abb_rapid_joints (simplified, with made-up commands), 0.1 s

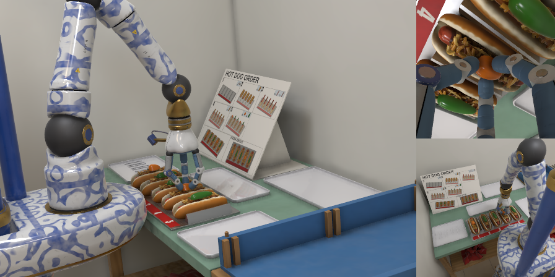R joints -43 15 -40 139 17 31 -17, 351 26 65, -1 -1 -100, 99 10 -1, 17, tips 0 -16 147, 15 8 147, -14 9 147. Torso joints 548. Base. Camera -301 -1544 609, 41 88 -24, 89 -44 -9
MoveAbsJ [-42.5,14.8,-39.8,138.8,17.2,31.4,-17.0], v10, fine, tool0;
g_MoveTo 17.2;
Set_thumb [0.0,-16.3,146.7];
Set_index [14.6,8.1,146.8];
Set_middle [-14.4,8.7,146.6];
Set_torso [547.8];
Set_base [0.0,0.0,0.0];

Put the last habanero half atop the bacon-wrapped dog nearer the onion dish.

MoveAbsJ [-41.9,15.3,-39.2,139.0,18.1,30.7,-17.8], v30, fine, tool0;
g_MoveTo 2.6;
Set_thumb [0.0,-13.3,145.2];
Set_index [10.6,6.0,144.8];
Set_middle [-11.0,6.7,145.1];
Set_base [0.0,0.1,0.0];
